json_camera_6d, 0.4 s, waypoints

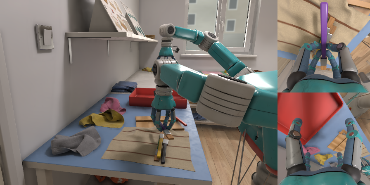R 153 -130 1102, 0 97 24, -17 24 -96, 126, tips 0 -73 123, 72 0 123, 0 72 123, -72 0 123. L 89 127 714, 0 97 24, 55 -20 81, 16, tips 0 15 122, 15 0 122, 0 -15 122, -14 0 123. Base. Camera 371, 0 -97 -24
{"right": {"position": [0.153, -0.130, 1.102], "rotation": [0.985, 0.043, -0.169, -0.175, 0.240, -0.955], "gripper": 0.126, "thumb": [0.000, -0.073, 0.123], "index": [0.072, 0.000, 0.123], "middle": [0.000, 0.072, 0.123], "ring": [-0.072, 0.000, 0.123]}, "left": {"position": [0.089, 0.127, 0.714], "rotation": [-0.836, -0.134, 0.533, 0.549, -0.200, 0.811], "gripper": 0.016, "thumb": [0.000, 0.015, 0.122], "index": [0.015, 0.000, 0.122], "middle": [0.000, -0.015, 0.122], "ring": [-0.014, 0.000, 0.123]}, "base": [0.000, 0.000, 0.000]}

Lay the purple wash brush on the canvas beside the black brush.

{"right": {"position": [0.153, -0.130, 1.102], "rotation": [0.985, 0.044, -0.169, -0.175, 0.240, -0.955], "gripper": 0.126, "thumb": [0.000, -0.073, 0.123], "index": [0.072, 0.000, 0.123], "middle": [0.000, 0.072, 0.123], "ring": [-0.072, 0.000, 0.123]}, "left": {"position": [0.092, 0.142, 0.700], "rotation": [-0.636, -0.183, 0.750, 0.772, -0.159, 0.616], "gripper": 0.001, "thumb": [0.000, 0.008, 0.118], "index": [0.004, 0.001, 0.117], "middle": [-0.002, -0.003, 0.116], "ring": [-0.001, 0.001, 0.116]}, "base": [0.000, 0.000, 0.000]}
